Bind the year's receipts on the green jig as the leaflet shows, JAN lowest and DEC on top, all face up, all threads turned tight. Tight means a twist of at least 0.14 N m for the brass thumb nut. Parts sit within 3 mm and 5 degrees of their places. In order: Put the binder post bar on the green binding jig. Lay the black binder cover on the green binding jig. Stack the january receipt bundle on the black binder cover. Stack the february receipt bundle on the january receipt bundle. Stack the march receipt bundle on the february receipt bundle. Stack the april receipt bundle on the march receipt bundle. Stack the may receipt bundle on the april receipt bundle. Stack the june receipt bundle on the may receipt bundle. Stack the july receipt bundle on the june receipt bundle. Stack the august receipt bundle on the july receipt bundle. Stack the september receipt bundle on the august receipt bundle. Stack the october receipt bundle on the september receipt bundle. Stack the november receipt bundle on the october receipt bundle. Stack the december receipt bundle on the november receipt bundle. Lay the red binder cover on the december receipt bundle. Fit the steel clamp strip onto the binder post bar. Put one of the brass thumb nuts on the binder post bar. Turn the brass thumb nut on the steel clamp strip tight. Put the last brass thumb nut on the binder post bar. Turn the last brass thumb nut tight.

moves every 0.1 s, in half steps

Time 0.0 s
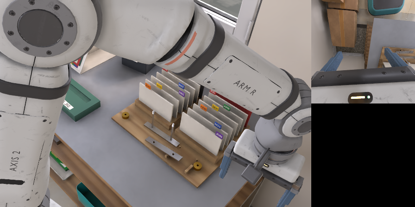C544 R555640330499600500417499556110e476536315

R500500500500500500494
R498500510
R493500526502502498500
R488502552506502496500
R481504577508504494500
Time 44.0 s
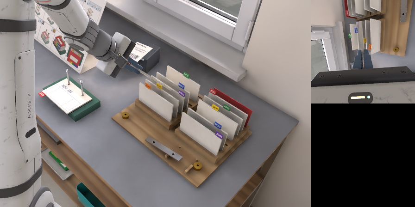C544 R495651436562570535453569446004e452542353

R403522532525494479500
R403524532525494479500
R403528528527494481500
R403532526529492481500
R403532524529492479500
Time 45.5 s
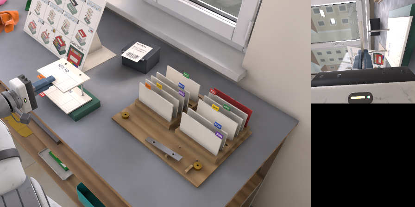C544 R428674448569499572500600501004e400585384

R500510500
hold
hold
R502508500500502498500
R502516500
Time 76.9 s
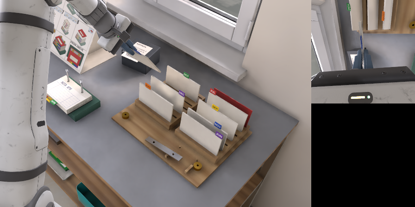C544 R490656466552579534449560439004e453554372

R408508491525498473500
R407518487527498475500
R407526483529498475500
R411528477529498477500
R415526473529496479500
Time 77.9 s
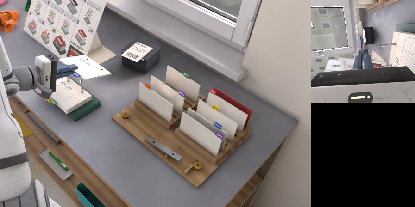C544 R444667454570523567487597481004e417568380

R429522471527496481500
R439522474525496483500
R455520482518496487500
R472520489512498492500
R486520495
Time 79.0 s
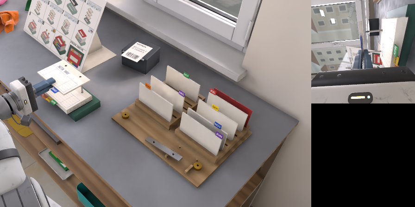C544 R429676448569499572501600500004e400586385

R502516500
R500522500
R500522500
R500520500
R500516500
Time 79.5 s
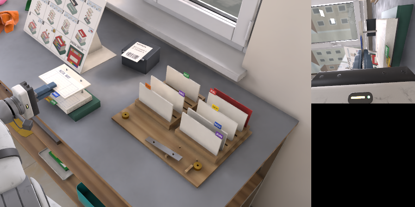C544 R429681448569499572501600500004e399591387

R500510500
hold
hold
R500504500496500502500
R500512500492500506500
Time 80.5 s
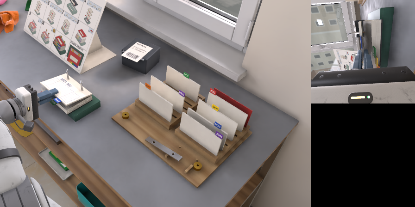C544 R429688448569515571490599490008e400590387

hold
R500498500
hold
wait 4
R487496484
R475492473
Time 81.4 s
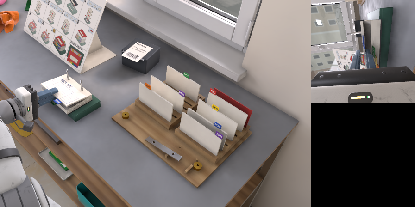C544 R428688447568515571490599489013e399589386

R475490471
R491490478496502502500
R519486483488504506500
R545476484482504511503
R572468485477506515500
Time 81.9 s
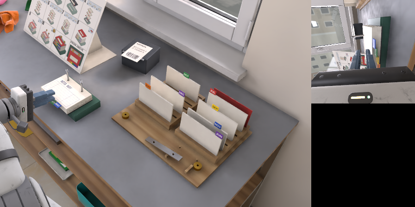C544 R429684441569523569485597483013e401580381

R587464485471506517500
R595462484467508519500
R597462482467508519500
R595462480469508521500
R595464478469508521500
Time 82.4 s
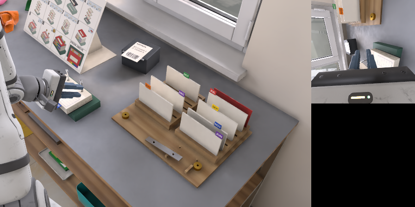C544 R454675437566553553467584458016e426557373

R597468476469506521500
R599474474469506521500
R601478472471506521500
R601482470475506523500
R601488468477504523500
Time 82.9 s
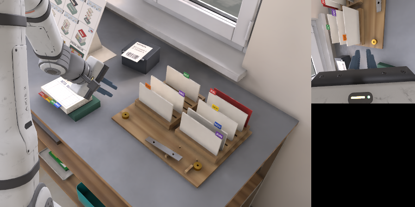C544 R481668429555577532449561440016e448545360

R601492466477504523500
R601496466477504521500
R601500466479504521500
R601504466483504521500
R601506464485504521500
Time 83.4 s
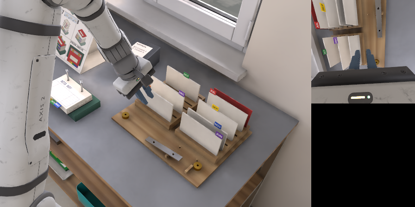C544 R508668420538592513436536433016e465544355

R601508464487502523500
R599508464487500525500
R599506464489498528500
R595504466489496528500
R585504471493494526500
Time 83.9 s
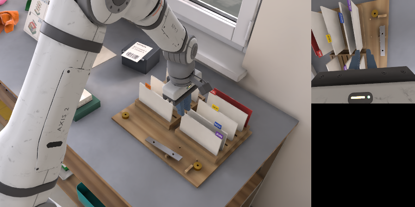C544 R534670411514599503430512430016e483549355

R569504475495496524500
R547506482497496518500
R530510489496498510500
hold
R504502498
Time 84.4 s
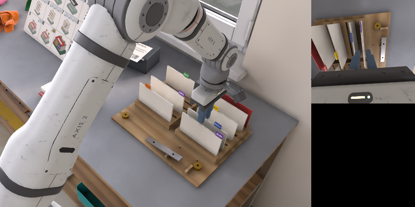C544 R546671407499600500431499428016e494555355

hold
hold
hold
hold
R498512500
R498526500500498500500
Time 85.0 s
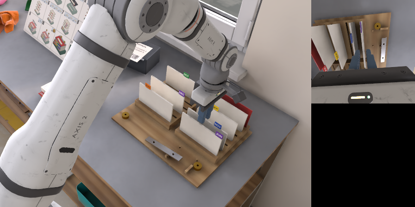C544 R546672407500600500431500428016e494556356

R500540500
R500544500
R500538500
R500524500
R500512500
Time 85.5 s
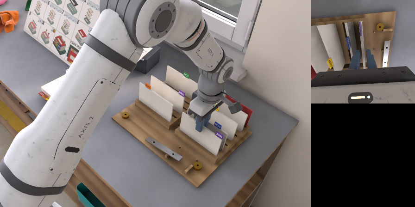C544 R546682407500600500431499427016e497560359

hold
hold
R500498500500500500484
hold
hold
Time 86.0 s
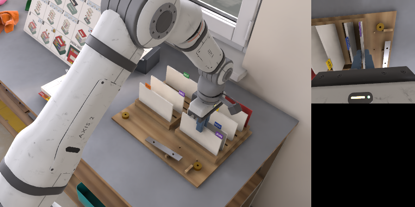C544 R546682407500600500431499427005e498560359

hold
hold
hold
R500476500
R500456500
R498448500
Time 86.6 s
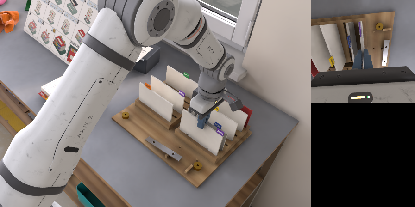C544 R546678407500600500431499427004e496558358

R494454500500500498500
R478464503502502492500
R454474504503502484500
R428482511505502474500
R411484517507502468500
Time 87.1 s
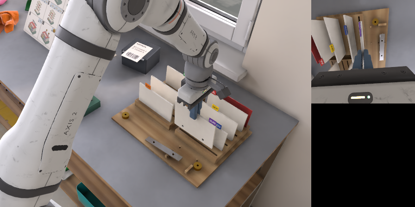C544 R537669408511599502431509429004e485550354

R401484526511500466500
R399482534513500468500
R402480544517500471500
R406480552519498475500
R406480556521498477500
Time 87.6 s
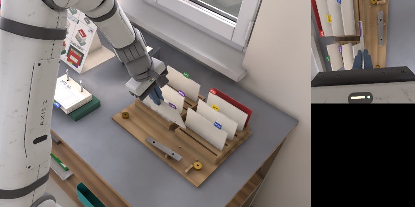C544 R511665418540591514438538431004e465542352

R406482556525496477500
R404486554527496475500
R404490548527496475500
R402496544529496475500
R401500540529496475500
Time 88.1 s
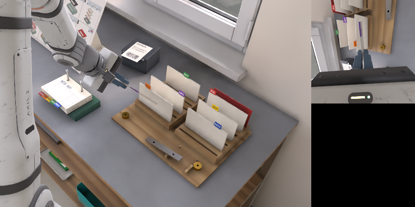C544 R486661432559573536453567442004e449543356

R403506536531496477500
R407512533531494477500
R411516531531492479500
R411518529533492479500
R413520525533494479500
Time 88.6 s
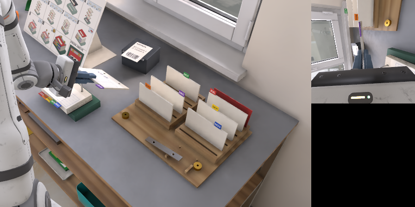C544 R460664441569545557473589463004e430553369

R413520523531494479500
R415520521531494479500
R417518519531492479500
R419518517531494479500
R426520515527494481500
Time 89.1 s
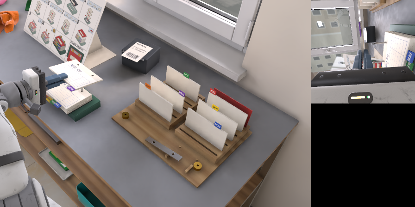C544 R437669446571512570493599490004e409573381

R444524510519496485500
R464524507514498491500
R484520503508498496500
R494518502
R500510500
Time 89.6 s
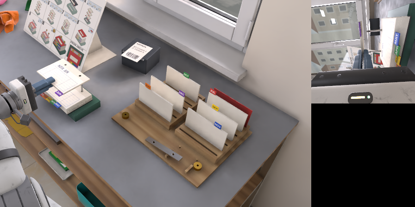C544 R428675448569499572501600501004e400586385

hold
hold
R502508500
R502516500498502498500
R502522500
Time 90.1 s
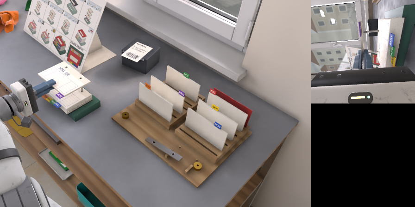C544 R429678448570499572501600500004e400588385

R500522498500500500500
R500520500
R500516500
R500510500
hold
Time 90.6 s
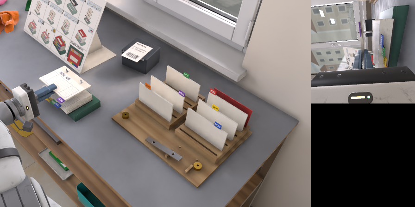C544 R429682448570499572501600500004e399592387

hold
R500504500496500504500
R500508500492500506500
R500512500488500510500
R502516500486500513500
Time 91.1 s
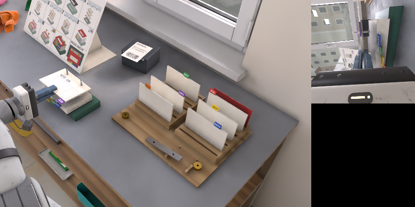C544 R429684448569508572495600494004e399590386

R502518500488500512500
R500516500492500508510
R500508500496500504509
hold
hold
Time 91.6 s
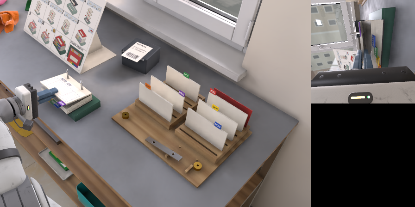C544 R429687448569515571490599489004e400588386

hold
hold
hold
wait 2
R487496486
R475492473
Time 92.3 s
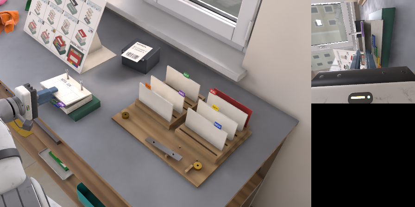C544 R428687447569515571490599489013e399588385

R475490471
R489492480498502500500
R518486489492504504500
R544478494484504509503
R572470497478506513500
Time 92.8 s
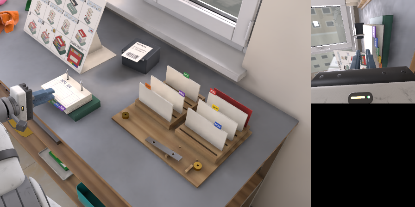C544 R429683442570521569487598483016e401581382

R588466501475508517500
R596464502473510517500
R600466500473508517500
R600468500473508517500
R600468500471508517500
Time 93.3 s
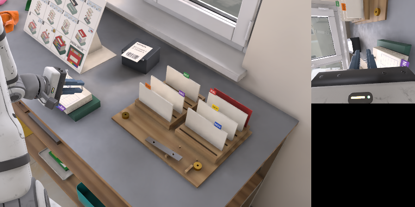C544 R455674442569547555470588462016e425561376

R600472498473508517500
R600476496475508519500
R602480496475508519500
R604482496477508519500
R604488494479506519500
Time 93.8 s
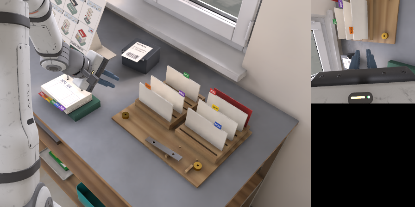C544 R482669441562570536453569445016e446551368

R604492492479506519500
R604494492481506517500
R604496492483504517500
R604498492483504519500
R604498490483504519500
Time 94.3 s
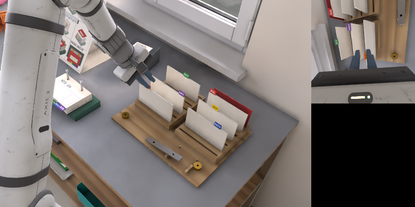C544 R510667439549585519439549437016e463550366

R604500490485502519500
R604502490487502519500
R604504490487502521500
R602504490489500522500
R600504488491498524500
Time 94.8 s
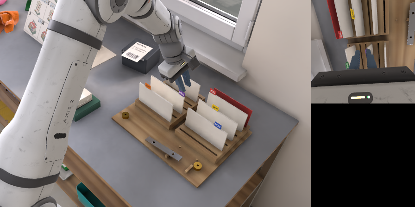C544 R537668437532595507430528434016e481557368

R600502486491496524500
R600504486491494526500
R598504486493494526500
R588506487495494524500
R572506487497494520500
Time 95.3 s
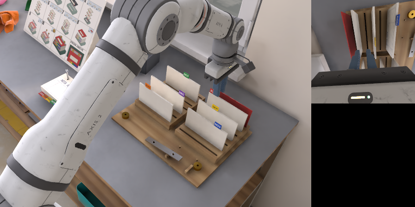C544 R563669433507600501429506429016e502572370

R548510492497496514500
R528510495498498508500
R512508498
hold
R500498500500500500500
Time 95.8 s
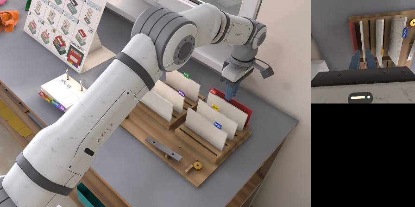C544 R570671432500600500431500428016e508580371

hold
hold
R500512500
R500526500
R500540500
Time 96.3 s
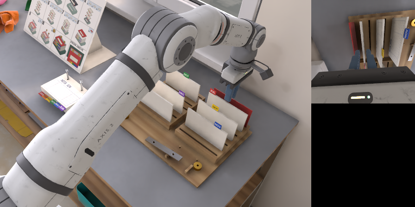C544 R570674432500600499431499428016e509581371

R500544500
R498540500
R498526498
R500512498
hold
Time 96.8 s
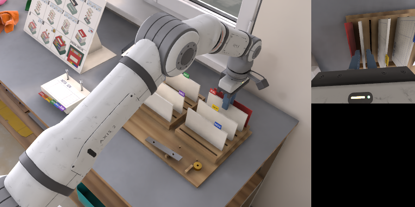C544 R570682432500600499431499428016e510585372

R500500500
R498500500500500500484
hold
R500498500
hold
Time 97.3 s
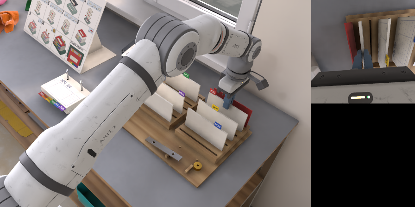C544 R570682432500600499431499428005e510585372

hold
hold
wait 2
R500478500
R500454500
R496428500502502496500
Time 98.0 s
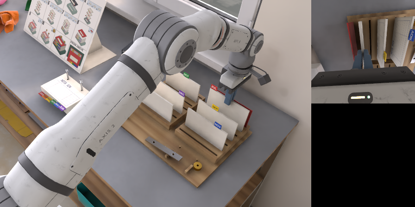C544 R570676432500600499431499428004e510583372

R490418502504506490500
R480416507507512482500
R468424513509516474500
R457432518511516470500
R447440522511514470500
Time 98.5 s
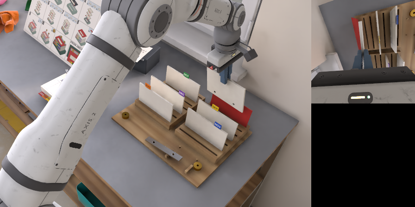C544 R563656435522597506425520437004e496565366

R435452528513512470500
R421462535515510469500
R409474537515506471500
R403486538515500475500
R401498538515496479500
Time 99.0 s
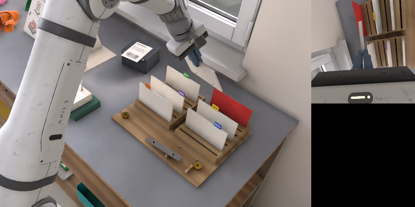C544 R540649444547587517431548446004e477552363

R399504534515496479500
R397508526515494479500
R395510520515494481500
R396512514515494481500
R396514510515494479500
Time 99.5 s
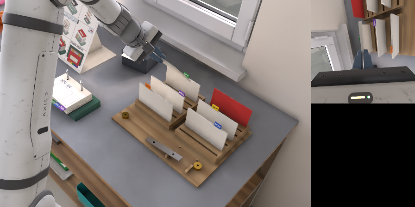C544 R513651450561573531445567451004e462548363

R396516506515494479500
R396518502517494479500
R398522500519492479500
R398524500521492479500
R398526502521492481500
